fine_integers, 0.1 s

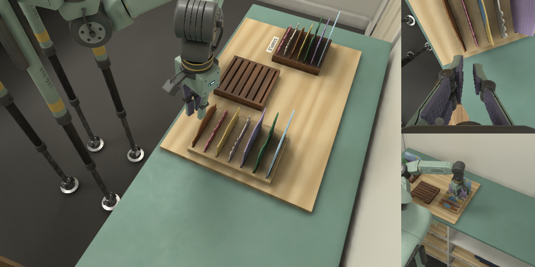R 599 -167 195, 0 0 -100, 88 -47 0, 14. Base. Camera 763 -622 794, -19 54 -82, 95 33 0
59875,-16652,19518,26883,16209,-22,1441,0,0,0

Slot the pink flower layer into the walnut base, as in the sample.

61813,-14535,16815,25393,18498,52,1439,-2,-2,0
